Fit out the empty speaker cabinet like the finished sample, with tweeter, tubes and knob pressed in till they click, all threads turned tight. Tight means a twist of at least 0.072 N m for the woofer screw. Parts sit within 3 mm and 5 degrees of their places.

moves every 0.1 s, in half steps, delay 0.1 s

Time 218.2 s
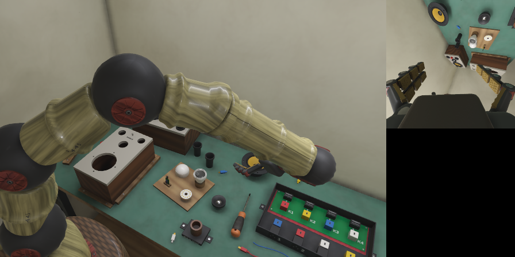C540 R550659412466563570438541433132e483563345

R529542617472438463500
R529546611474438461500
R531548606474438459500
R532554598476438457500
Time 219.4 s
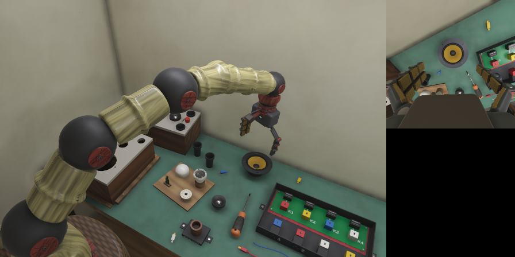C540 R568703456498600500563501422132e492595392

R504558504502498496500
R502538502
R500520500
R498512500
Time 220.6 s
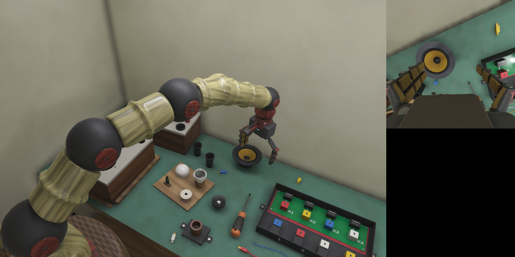C540 R569716458500600500565500424132e494604396

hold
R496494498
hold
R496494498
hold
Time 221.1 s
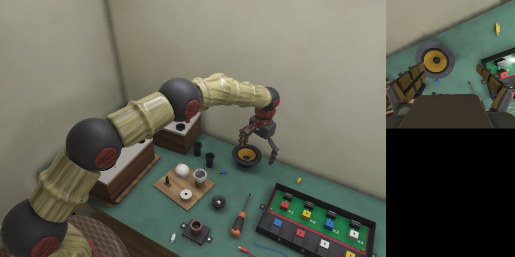C540 R569716458500600500565500424132e494603396

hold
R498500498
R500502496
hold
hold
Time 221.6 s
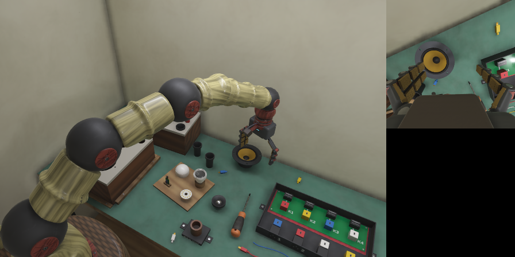C540 R569717457500600500565500424132e494604395

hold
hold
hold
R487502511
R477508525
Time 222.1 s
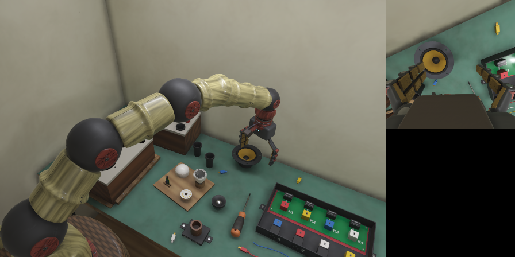C540 R569717458500600500565500424132e494604396

R466514539
R464514544
R468512539
R477508525
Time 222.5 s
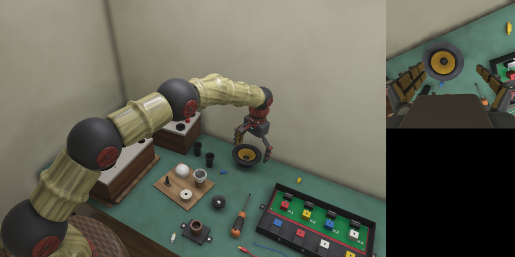C540 R563721466500600500565500424132e492607401

R487502511
hold
hold
hold
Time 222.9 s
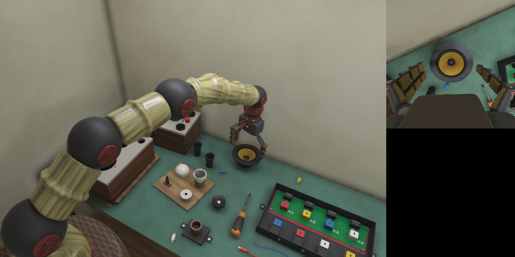C540 R561722468500600500565500424132e491608402

R498496498
R498502498
R500512498
R500520496
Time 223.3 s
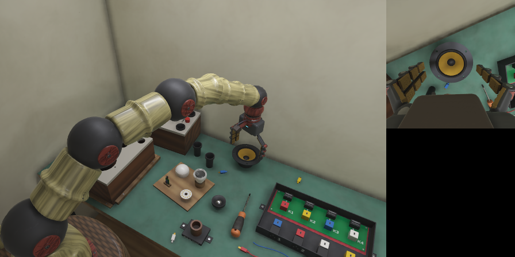C540 R561722468500600500565500424132e491608402

R500518498
R498516498
R498514498
R496510498
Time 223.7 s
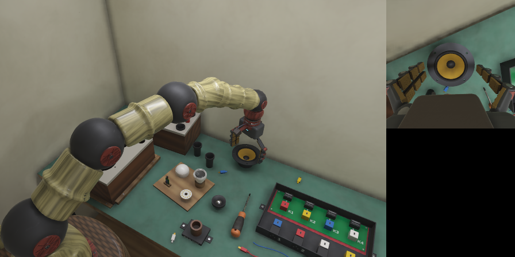C540 R561727468500600500565500424132e492611402

R498502498
hold
R498496498500502500483
hold
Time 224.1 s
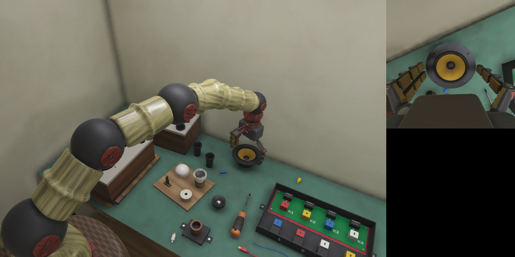C540 R561728468500600500565500424132e492612402

hold
hold
hold
hold
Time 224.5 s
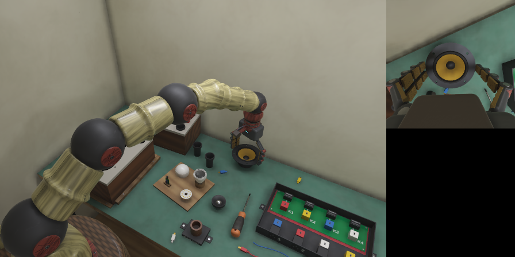C540 R561728468500600500564500423128e492612402

hold
hold
hold
hold
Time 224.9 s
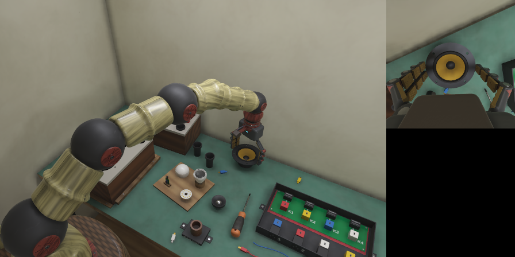C540 R561728468500600500564500423127e492612403

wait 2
R492476498
R488454497500498500500
R484416497500494498500
R478388493500490498500
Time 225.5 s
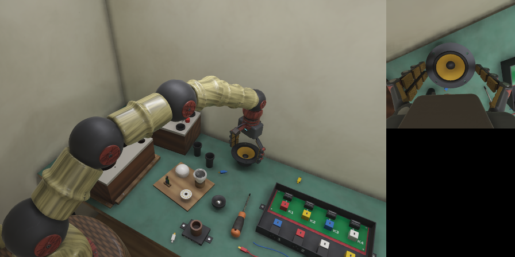C540 R559721468500600500565500424127e490605401

R470376493500484500500
R462380492500480500500
R452390492500480500500
R438398489500480500500
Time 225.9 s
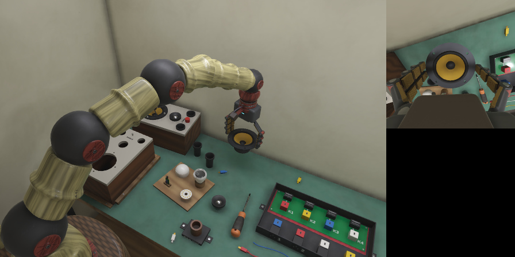C540 R554701466501600500573500432127e485592398

R421410486500478502500
R407424482498478502500
R397442481498478502500
R391458481498478500500
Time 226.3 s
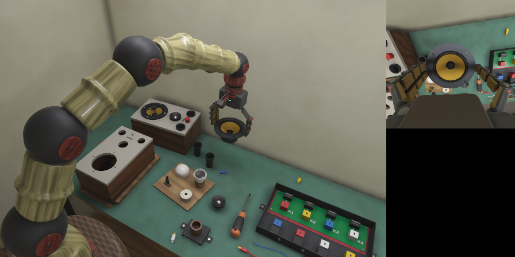C540 R537685464501600500583500444127e473576392

R387472481500478500500
R385480479500480502500
R387484477500480502500
R387486477498478502500
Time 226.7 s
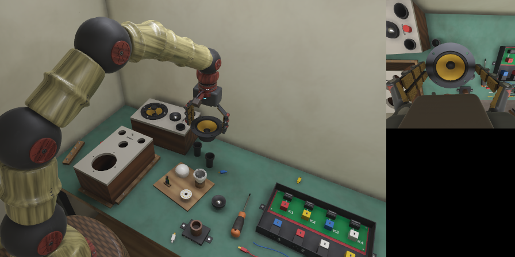C540 R514681460501600500590499457127e459564385

R385488477498478502500
R387490479500478502500
R387492477500478502500
R387492477500478502500
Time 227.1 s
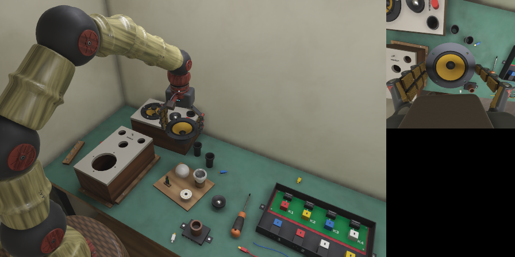C540 R488680455501600500597499474127e443555377

R387494477500480502500
R387494477500480502500
R387498477498478502500
R387500477500478502500
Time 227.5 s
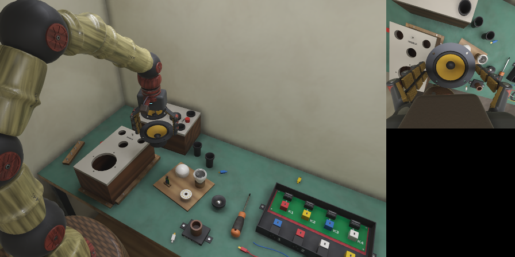C540 R464681450501600500599499489127e432550370

R387502479500478502500
R387502477500478502500
R387502477500478502500
R387502477500480502500
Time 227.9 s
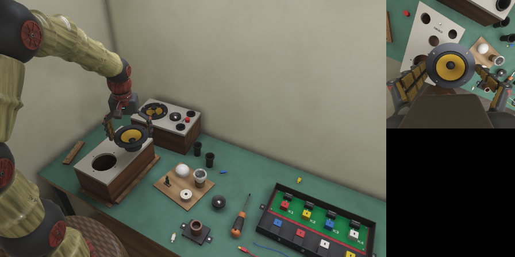C540 R444682447501600500600499502127e426549366

R393502479500480502500
R403506482500478504500
R427516485500478504500
R449528488500480502500
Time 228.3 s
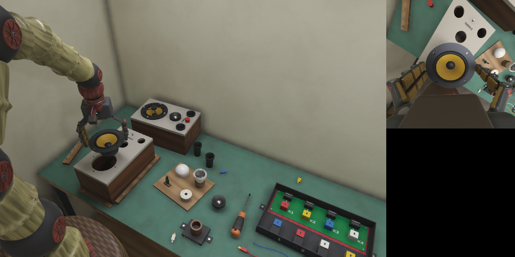C540 R421685443501600500598499519127e419548362

R470530493500484502500
R484522495500488502500
R494514498500492500500
R496506496500496500500
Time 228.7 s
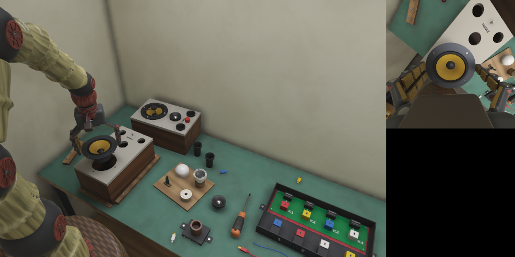C540 R417691442500600500596500528127e418549365

R498500496500498500500
hold
hold
hold
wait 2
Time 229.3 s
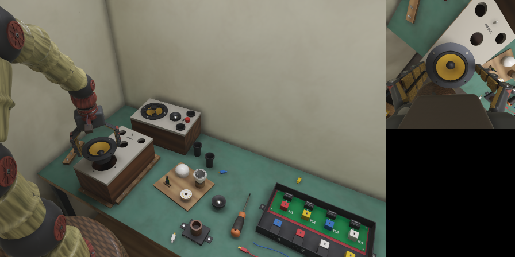C540 R417693442500600499596500529127e417550366

R502492496
hold
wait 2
R504506490
R509520484
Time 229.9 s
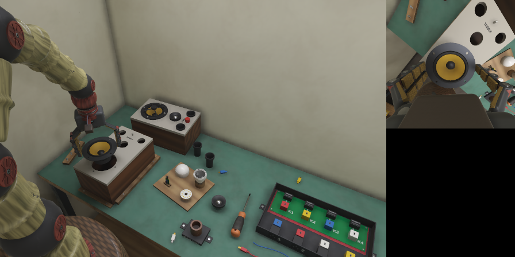C540 R417692442500600500596500529127e417550366

R509536484
R504542492502500500500
R500542496
R498534498
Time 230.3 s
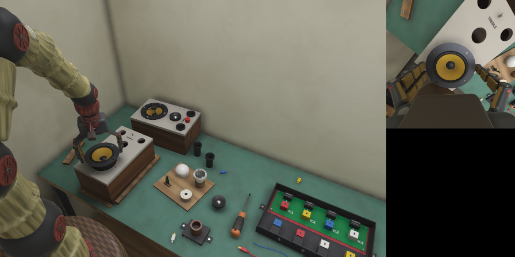C540 R418702440500600500596500529127e418554371

R498522498
R500514494
R502504496
hold
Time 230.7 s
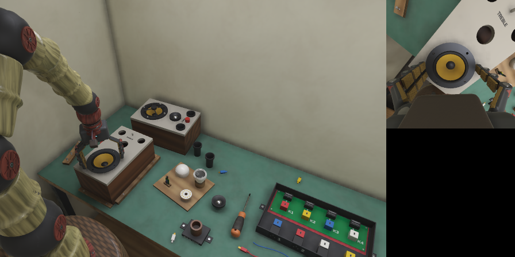C540 R418707440500600500596500529127e418556374

R500492498
Re500516492
Re500516492
hold
